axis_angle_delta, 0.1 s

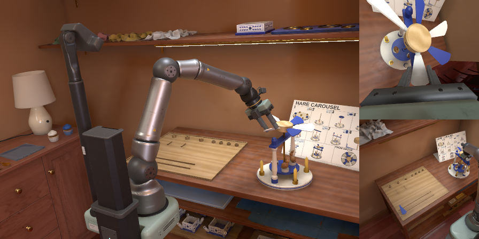R 510 -350 1056, 17 -48 -86, -21 -87 45, 39. Camera -850 -786 1594, 79 53 -32, 52 -85 -10

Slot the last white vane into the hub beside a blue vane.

position: 0.3 -0.2 -0.1; rotation: -0.79 -0.57 0.21 0.1; gripper: 2.9
